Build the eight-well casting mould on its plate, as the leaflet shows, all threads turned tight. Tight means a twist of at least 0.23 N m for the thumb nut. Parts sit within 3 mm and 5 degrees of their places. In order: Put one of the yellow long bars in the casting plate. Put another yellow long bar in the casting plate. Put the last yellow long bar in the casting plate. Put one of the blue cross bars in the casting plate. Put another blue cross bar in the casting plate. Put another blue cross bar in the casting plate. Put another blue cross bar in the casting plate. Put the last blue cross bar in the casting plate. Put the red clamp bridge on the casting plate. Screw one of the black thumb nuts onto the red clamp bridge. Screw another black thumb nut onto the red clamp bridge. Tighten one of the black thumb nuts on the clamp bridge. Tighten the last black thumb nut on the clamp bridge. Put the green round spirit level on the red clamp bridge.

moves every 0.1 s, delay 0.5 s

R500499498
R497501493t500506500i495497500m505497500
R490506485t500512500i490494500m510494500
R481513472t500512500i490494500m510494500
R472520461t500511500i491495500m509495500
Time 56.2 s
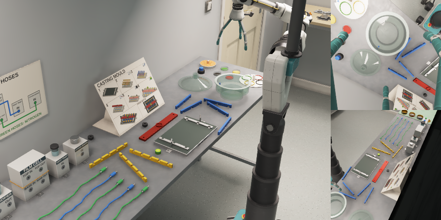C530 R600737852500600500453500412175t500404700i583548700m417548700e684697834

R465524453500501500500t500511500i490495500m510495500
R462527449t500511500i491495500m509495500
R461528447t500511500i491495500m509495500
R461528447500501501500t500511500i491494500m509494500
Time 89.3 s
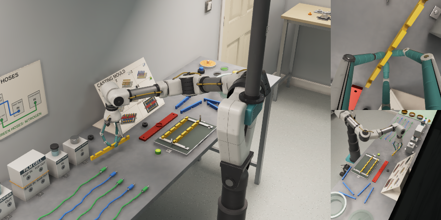C530 R443803698499600500424500565017t500493700i515511699m484510699e534732716

R567498519500497499500e564492526
R567498519
R567499519499498500500
R567499519499498499500
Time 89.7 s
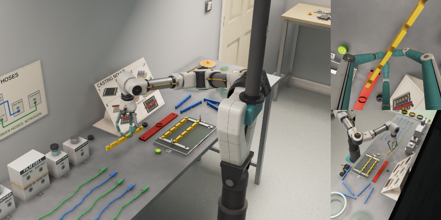C530 R463797705499600499423500563017t500493700i515511699m484510699e553732729

R567499519499497499500
R567498519
R567498519499497500500
R567498519
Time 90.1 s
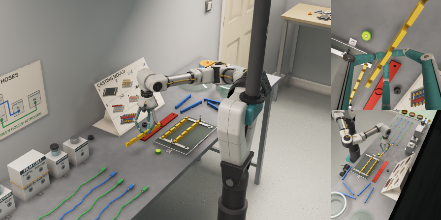C530 R485797712499600499421500561017t500493700i515511699m484510699e574729737

R567499520499497500500
R567500520
R567504519500498499500
R565508519500498499500
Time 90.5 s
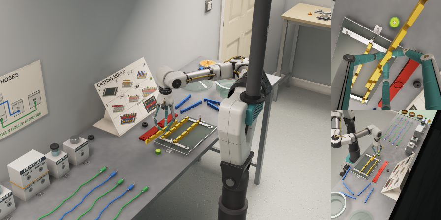C530 R507797719499600498419500559017t500493700i515511699m484510699e597723740

R557517516
R546525513499498500500
R531529508
R517526504
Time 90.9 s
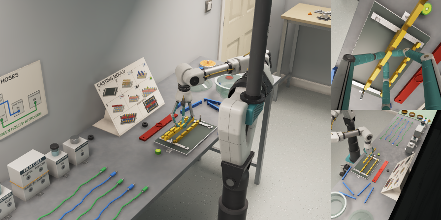C530 R529797726499600497418501557017t500493700i515511699m484510699e620711738

R507517501
hold
hold
hold
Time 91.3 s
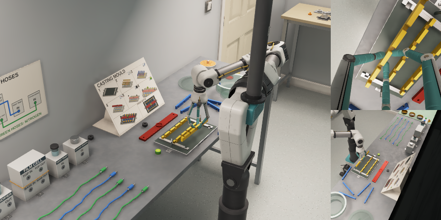C530 R546805732499600496416501555017t500493700i515511699m484510699e633701734

hold
R500501499
R499503499500499500500
R500505499499499500500
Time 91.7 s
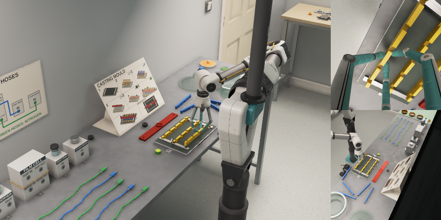C530 R547809732499600496416501555017t500493700i515511699m484510699e633702734

R500505499
R501504500499500501500
R501502500
R501502500501500500500
R501502499502500499500
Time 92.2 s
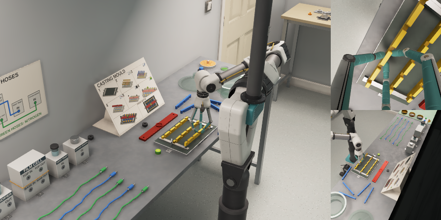C530 R547811732499600496416502554017t500493700i515511699m484510699e632703734

R500504498503500498500
R500504497
R500504497502500499500
hold
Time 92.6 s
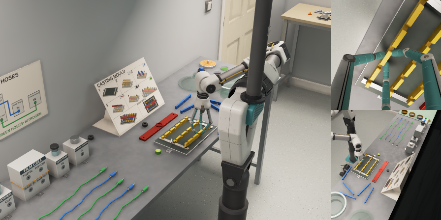C530 R547812733499600495416501554017t500493700i515511699m484510699e633703734

R500501498
hold
hold
Rt500501500i500499500m500499500
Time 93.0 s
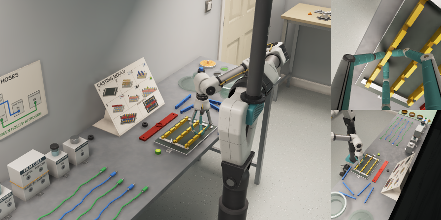C530 R547814733500600498416502554017t500493700i515511699m484510699e631704735

Rt500501500i500500501m500500501
R500499499t500499500i501500500m499500500
R501497499501500500500i502500500m498500500
R505489501t500498499i503501499m498501499
R511481505t500498500i503501500m497501500
R525477514501499500500t500488499i508503500m492503500
R539480523500497500500t500486499i508503500m492504500
R551487530500496500500t500490500i506502500m495502500
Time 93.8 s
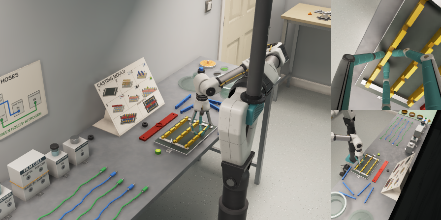C530 R547814733501600498416501554020t500490700i516512700m484511700e631705735

R556494533500495500500t500497500i501500500m499500500e532463478
R555499532501495501500i498498500m502498500
R549503529501495501500i497498500m504498500
R538506522i496498500m504498500
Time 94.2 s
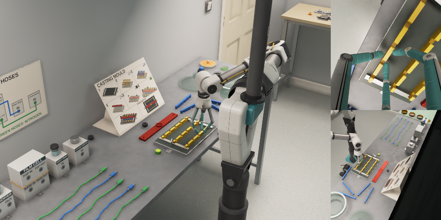C530 R552809736500600500416501554035t500482700i522514699m477513699e637697732

R526509514
R513507507500499499500
hold
hold
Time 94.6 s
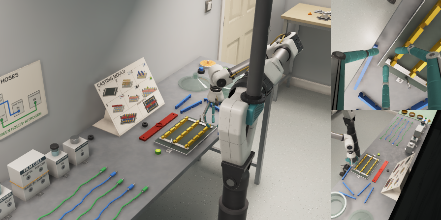C530 R569807747500600500413500549041t500476699i524514699m476514699e646686725

hold
R500507498
R500514498
R500518499
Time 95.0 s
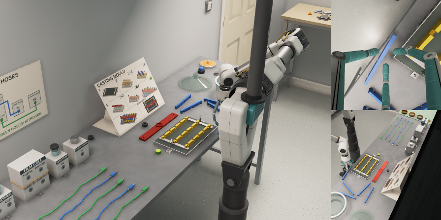C530 R578810752500600500412500547036t500476699i521513699m479512699e648684724

R499516499
R500510499
R500505498
hold
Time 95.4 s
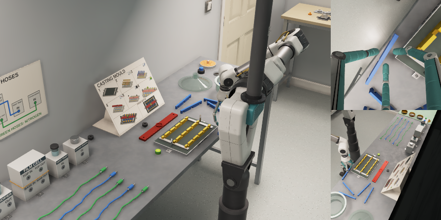C530 R578811752500600500412500547036t500476699i521513699m479512699e647685725

hold
hold
Rt500511500i492495500m508496500
Rt500509501
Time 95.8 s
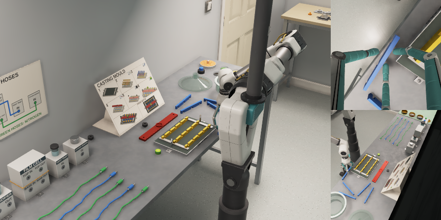C530 R578817752500600500412501547036t500476699i521513699m479512699e645687726

Rt500510501
Rt500509500
hold
Rt500511498i500499500m500498500
Rt500514496i500497500m500496500
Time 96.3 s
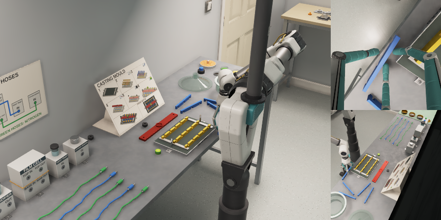C530 R578817752500600500412500547025t500483699i516510699m483510699e645687726

Rt500516495i500495500m501494500
Rt500516494i501492500m501491500
Rt500516493i500488498m502488498
Ri500485498m502485497
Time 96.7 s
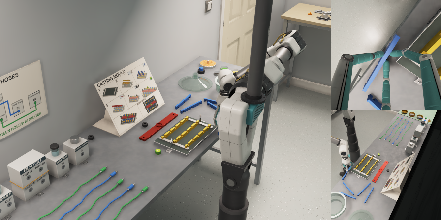C530 R578817752500600500412500547016t500490701i513509700m487510700e645687726

hold
hold
R499488498
R498475497500499500500
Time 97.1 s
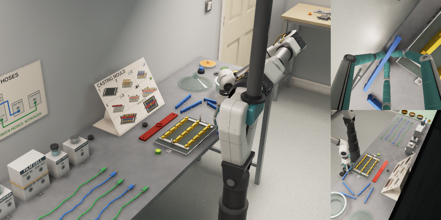C530 R578817752500600500412500547015t500493700i514511700m486511701e645687726

R492461494500494501500
R485454489500487501500
R476457485500478501500e505497496
R470465481500471500500
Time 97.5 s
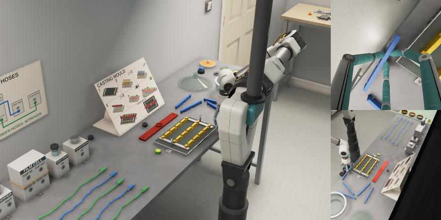C530 R578817752500600500412500547015t500491700i514509700m486509700e645687726

R465476478500467500500
R463484477500466500500
R461490476500466500500
R461494475499466500500
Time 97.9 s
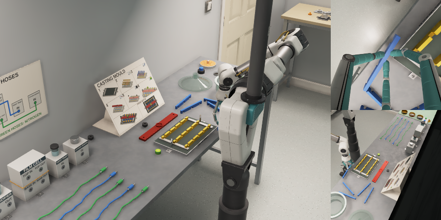C530 R575805750499600500408500539015t500491700i514509700m486509700e648682723

R460497475499466501500
R460498475499466501500
R460499475500465501500
R460501474500465501500
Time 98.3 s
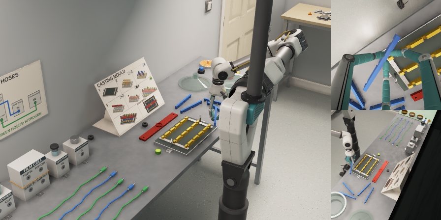C530 R564797744499600500400499504015t500491700i514509700m486509700e645687727

R460503474500465501500
R461507475500466501500
R463512476500469501500
R467518478500473501500
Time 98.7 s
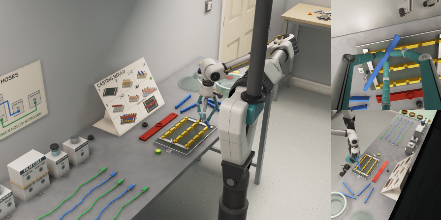C530 R550797736499600498406499465015t500491700i514509700m486509700e637696732

R476522483500481501500
R486522490
R495515495501496501500
R499508498
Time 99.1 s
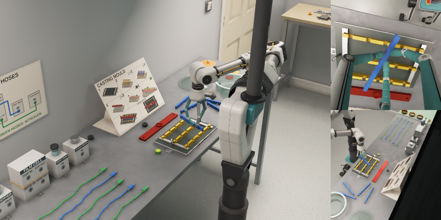C530 R537798728499600498427498432015t500491700i514509700m486509700e626707737

hold
hold
hold
hold
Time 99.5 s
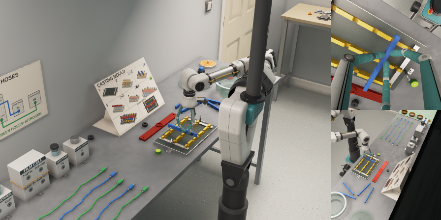C530 R530805723499600497443497418015t500491700i514509700m486509700e619715738

R501501498
R500504497
R500507497
R500509498
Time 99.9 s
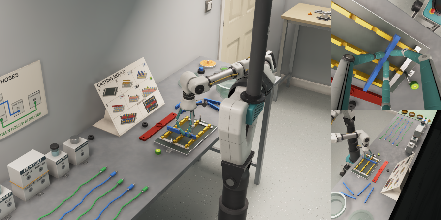C530 R529807723498600498443497418015t500491700i514509700m486509700e619715738

R500510499501500501500
R500509499
R500508498
R500506498
R501504498
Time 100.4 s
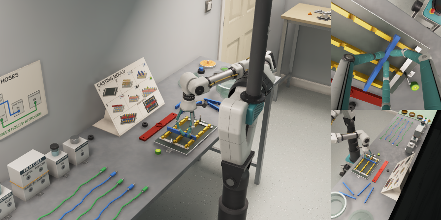C530 R529809723499600498443497418015t500491700i514509700m486509700e619716738

hold
hold
Rt500502499i500499499m500499499
R500499499t500501500i500499500m500499500
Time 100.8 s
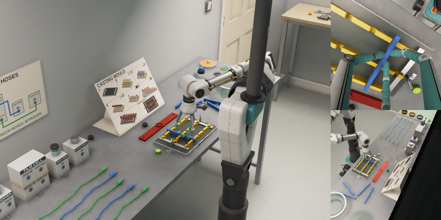C530 R529812723498600498443497418015t500491700i514508700m487509700e618717738

R500499499500500499500t500500499i501500500m499500500
R500496499t500500499i502500500m499500500
R500489502t500499500i503500500m498500500
R501480509500502500500t500498500i503501500m497501500
R502479527501509500500t500493500i505502500m494502500
R503484546501519500500t500487499i510504499m490504499
